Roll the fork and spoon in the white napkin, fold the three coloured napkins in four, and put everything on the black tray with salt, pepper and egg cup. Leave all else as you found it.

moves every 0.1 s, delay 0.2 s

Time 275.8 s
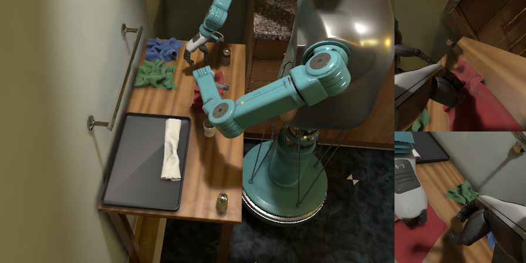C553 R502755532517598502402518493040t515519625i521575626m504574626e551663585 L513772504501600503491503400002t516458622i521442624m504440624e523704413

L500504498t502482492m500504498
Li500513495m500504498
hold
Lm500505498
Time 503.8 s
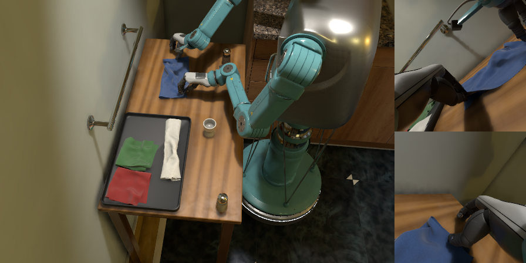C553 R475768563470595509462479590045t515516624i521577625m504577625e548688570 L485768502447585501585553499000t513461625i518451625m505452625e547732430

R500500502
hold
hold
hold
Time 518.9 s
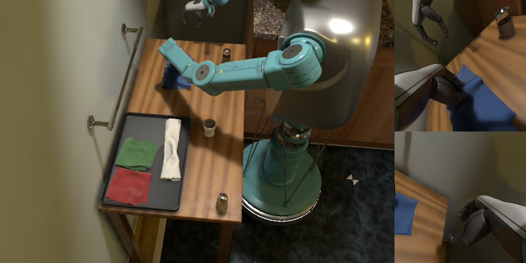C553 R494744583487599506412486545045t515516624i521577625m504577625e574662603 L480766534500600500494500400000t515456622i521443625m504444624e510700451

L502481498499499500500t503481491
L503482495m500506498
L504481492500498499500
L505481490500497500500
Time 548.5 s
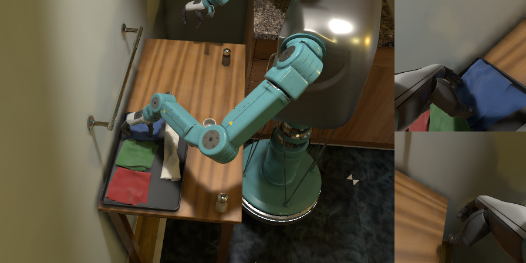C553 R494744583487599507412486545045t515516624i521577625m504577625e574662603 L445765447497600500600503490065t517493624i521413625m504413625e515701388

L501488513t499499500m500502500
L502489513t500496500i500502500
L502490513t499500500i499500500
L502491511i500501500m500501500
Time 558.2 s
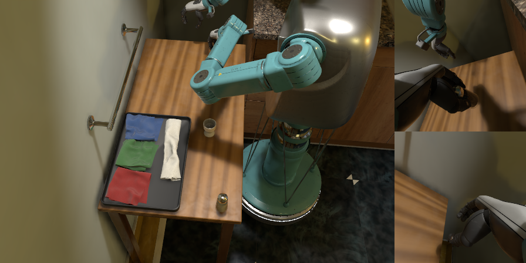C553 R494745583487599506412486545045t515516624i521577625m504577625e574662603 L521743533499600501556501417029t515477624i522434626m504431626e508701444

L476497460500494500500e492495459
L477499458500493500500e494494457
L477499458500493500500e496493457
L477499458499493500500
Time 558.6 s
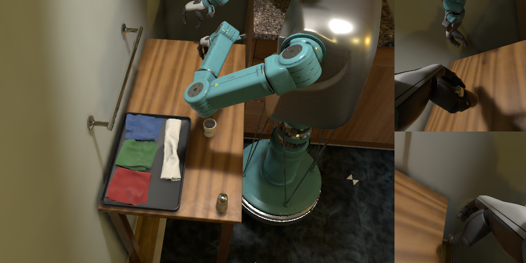C553 R494744583487599506412486545045t515516624i521577625m504577625e574662603 L510740515499600500563501422029t515477624i522434626m504431626e504699423

L476499458499494500500
L476499458500494500500
L476499458500493500500
L476499458500493500500
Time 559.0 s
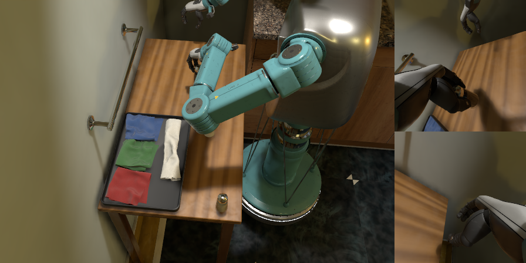C553 R494745583487599506412486545045t515516624i521577625m504577625e574662603 L501740500499600500569500428029t515477624i522434626m504431626e504697410

L476499458499493500500e508483460
L477499458499494500500
L478499458500494500500
L481499457500493499500
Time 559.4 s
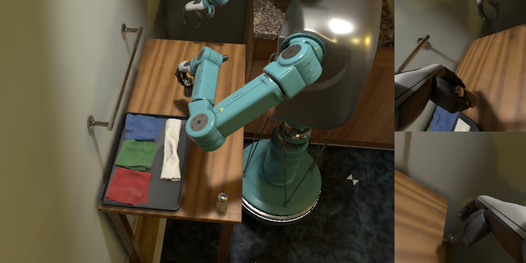C553 R494744583487599506412486545045t515516624i521577625m504577625e574662603 L491739482499600500576501435029t515477624i522434626m504431626e507692392

L484499455500493500500
L489500454500494500500
L492501453500494500500
L494501453500493500500
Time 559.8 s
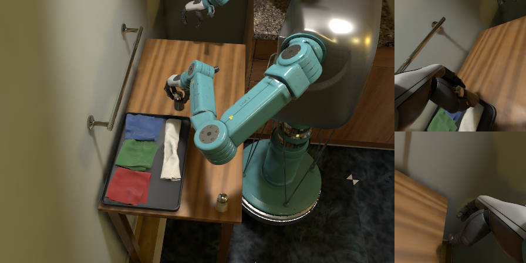C553 R494745583487599506412486545045t515516624i521577625m504577625e574662603 L483739464500600500582500443029t515477624i522434626m504431626e513685377

L495501452499493500500
L496502452499494500500
L496501452500494500500
L495501452500494500500
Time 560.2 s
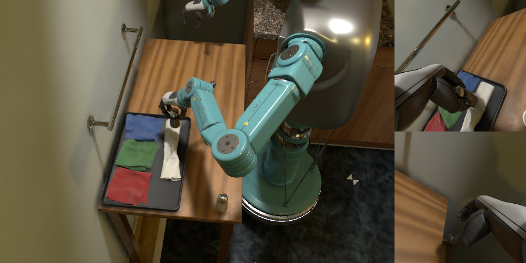C553 R494745583487599506412486545045t515516624i521577625m504577625e574662603 L480740444499600500587500451029t515477624i522434626m504431626e524676363

L495501452500493500500
L496502453500494500500t502484496i499510497
L497504455500494500500
L498506460500495500500
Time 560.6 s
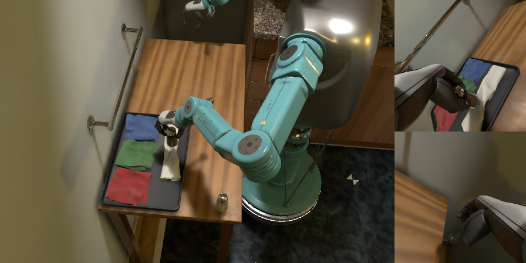C553 R494744583487599506412486545045t515516624i521577625m504577625e574662603 L478740424499600500591501458029t515477624i522434626m504431626e535664355

L499508464500496500500
L500511469499496500500
L502514472
L502514476500498500500
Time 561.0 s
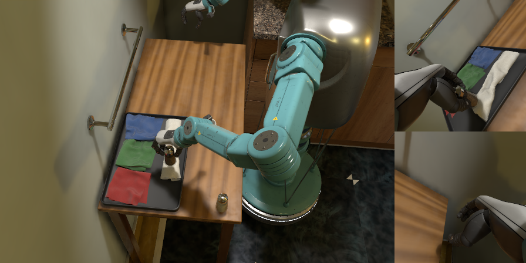C553 R494744583487599506412486545045t515516624i521577625m504577625e574662603 L477743407499600500594501465029t515477624i522434626m504431626e542656352

L502514479500498500500
L501515484500498500500
L501515489
L500514493
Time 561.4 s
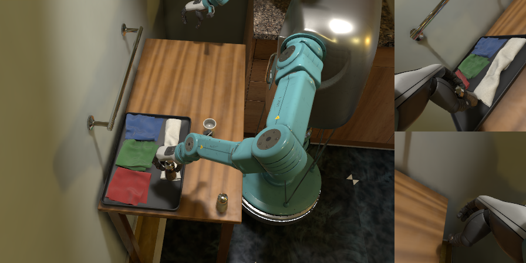C553 R494744583487599506412486545045t515516624i521577625m504577625e574662603 L478749396499600500595501469029t515477624i522434626m504431626e544655351

L500511496
L500508498
L500505499
L500502500
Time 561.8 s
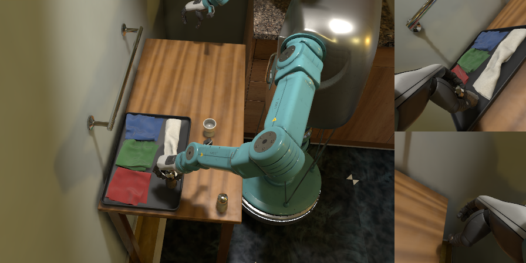C553 R494744583487599506412486545045t515516624i521577625m504577625e574662603 L478754393499600500595501469029t515477624i522434626m504432626e543657352

hold
hold
L500500500
L500502500
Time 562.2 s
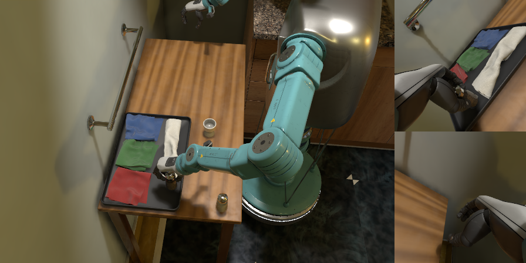C553 R494744583487599507412486545045t515516624i521577625m504577625e574662603 L478756392499600500595501469029t515477624i522434626m504432626e542658352

L501503500
L501503500
L500504500
L500504500
L501504500
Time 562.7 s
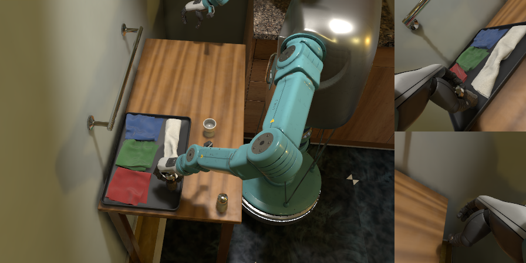C553 R494744583487599507412486545045t515516624i521577625m504577625e574662603 L478757392499600500595501469029t515477624i522434626m504432626e542658352

L501504500
L500504500500499499500
L500504500
L501504499
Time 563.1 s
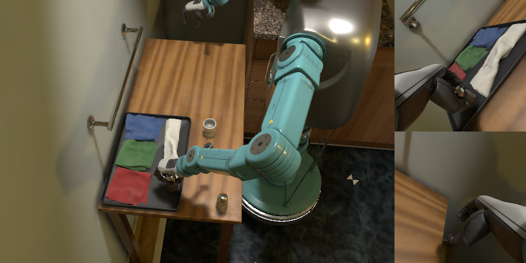C553 R494744583487599507412486545045t515516624i521577625m504577625e574662603 L478759392499600500595501469029t515477624i522434626m504432626e541660352

L501504499
L500499500
L500499500
hold
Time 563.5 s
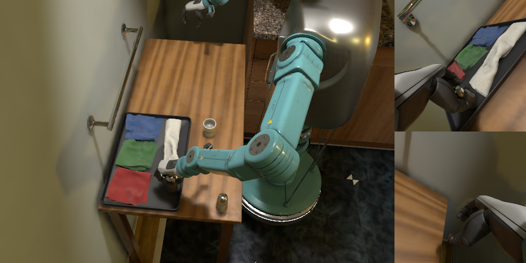C553 R494744583487599506412486545045t515516624i521577625m504577625e574662603 L478760392500600500595500470029t515477624i522434625m504432625e541660352

hold
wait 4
L500501499t502486497i499509498m500506498
hold
L500501500t501491498i499505498m500504499
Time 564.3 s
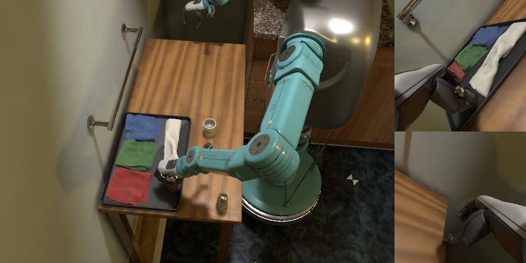C553 R494744583487599507412486545045t515516624i521577625m504577625e574662603 L478760392500600500595500470029t515477624i522434625m504432625e541660352

Lt500498500i500501500m500501500
Lt499500500i500499500m500499500
Lt500501500m500498500
Lt500501500i500498500m500498500
Lt500502500i500498500m500497500
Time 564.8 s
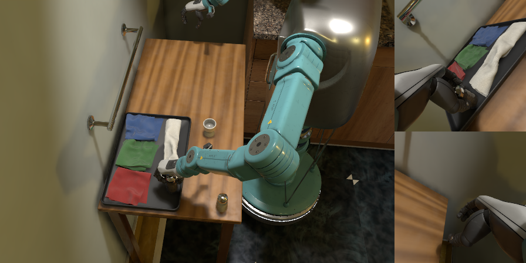C553 R494744583487599506412486545045t515516624i521577625m504577625e574662603 L478760392500600500595500470032t515478625i522433626m504431626e541660352

Lt500503500i500497500m500497500
hold
Lt500500499i500496500
Lt500499500
Lt500501500i500495500m500497500
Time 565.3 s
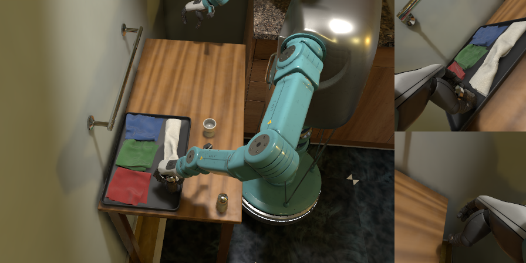C553 R494745583487599506412486545045t515516624i521577625m504577625e574662603 L478760392500600500596500470038t515481625i522430626m504427626e541660352

Lt500502500
Li499497500
hold
Lt500503500i500497499m500497499
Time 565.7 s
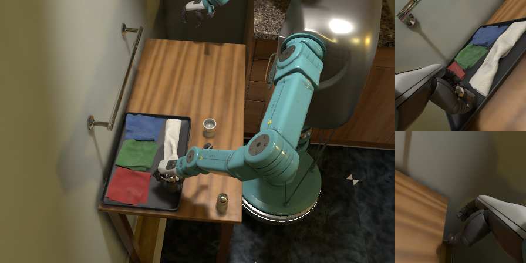C553 R494744583487599507412486545045t515516624i521577625m504577625e574662603 L478760392500600500595500470042t515482624i522425626m504425626e541660352

Lt500504500i500496499m500496499
Li500497500m500497500
hold
Lt500503500i500497500m500497500
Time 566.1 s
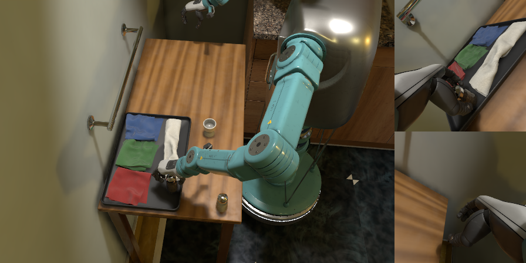C553 R494744583487599507412486545045t515516624i521577625m504577625e574662603 L478760392500600500595500470049t515485624i521421625m504421625e541660352

hold
Li500498500
Lm500499500
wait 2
L500497500t500501500
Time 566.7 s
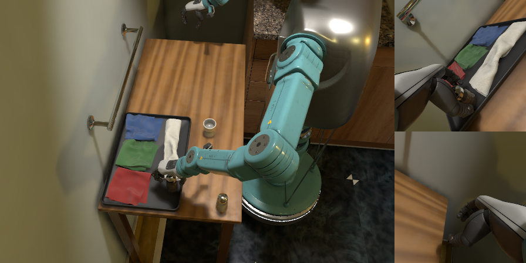C553 R494744583487599506412486545045t515516624i521577625m504577625e574662603 L478760392500600500595500470055t515488624i521418625m504418625e541660352

L500493500t500502500i500499500m500498500
L500487500
L501483500t500502500i500498500m500498500
L501480500i500498500
L500478500t500502500i500497500m500498500
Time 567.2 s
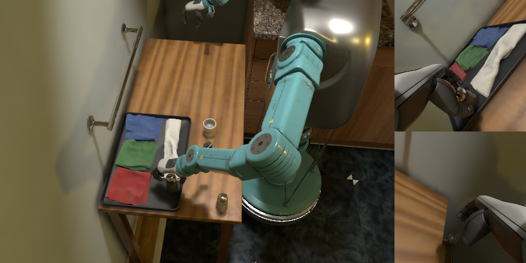C553 R494744583487599507412486545045t515516624i521577625m504577625e574662603 L478756392500600500596500470058t515490624i521417625m504416625e542657352

L500478500t500502500i500498500
L503479499t500502500i500498500m500498500
L509482495500499500500t500502500m500498500
L515485492501497500500t500503500i500498500m500498500
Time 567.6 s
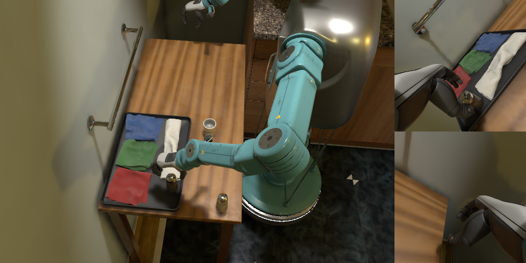C553 R494744583487599507412486545045t515516624i521577625m504577625e574662603 L478748392500600500596500470062t515491624i521414625m504415625e545653351

L521488488501496500500
L526491486500495500500t500502500i500498500m500498500
L528492485500495500500
L529494486500495500500t500501500
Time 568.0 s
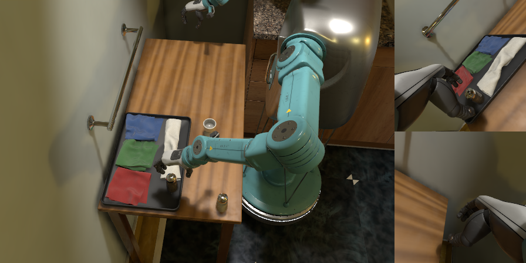C553 R494745583487599506412486545045t515516624i521577625m504577625e574662603 L484742389500600500596500474066t515494624i521413625m504413625e551645350

L530497487500496500500i500499500
L530500488500496500500
L531503489500496500500
L531504489500496499500
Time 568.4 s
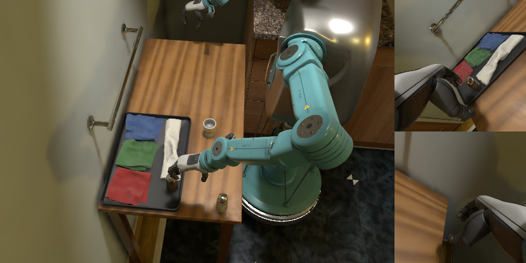C553 R494745583487599506412486545045t515516624i521577625m504577625e574662603 L496739383499600500598501481069t515495624i521411625m504411625e564640350

L531505489500496499500
L530505490500496500500
L527507491500497500500
L522509492500498500500
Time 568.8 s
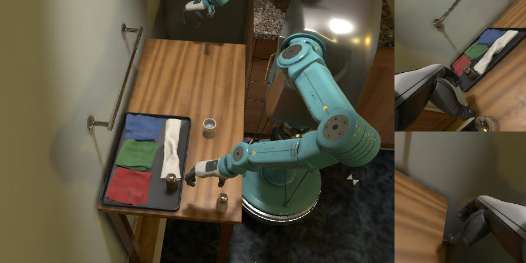C553 R494744583487599506412486545045t515516624i521577625m504577625e574662603 L509740378500600500599500486069t515495624i521411625m504411625e577640350

L516512495500499499500
L511513496500499499500
L506510498
L503506498
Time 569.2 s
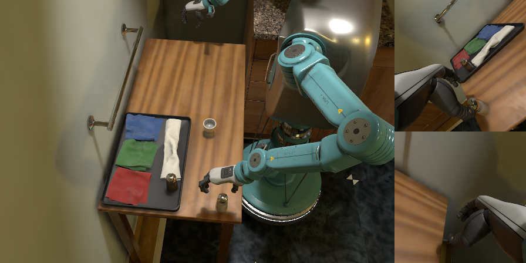C553 R494744583487599506412486545045t515516624i521577625m504577625e574662603 L519744375499600500599501490069t515495624i521411625m504411625e587643351

L501503499
hold
hold
hold
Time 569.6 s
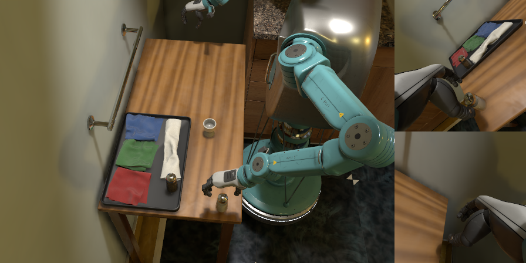C553 R494744583487599506412486545045t515516624i521577625m504577625e574662603 L520747374500600500600500490069t515495624i521411625m504411625e588645351

L501503501
L501507501t500499500
L502512500t501495500i500503500m500502500
L502515500t500498500i500502500
L501516500t500497500
